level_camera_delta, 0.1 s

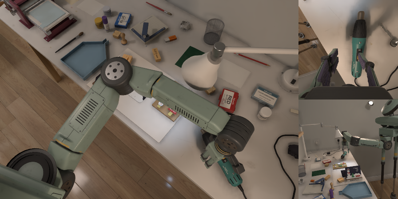R 195 790 189, 0 100 0, 89 0 45, 58. Base. Camera 1635, -4 88 47, 100 4 0

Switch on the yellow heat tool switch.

R512496497513500507500 B500500500
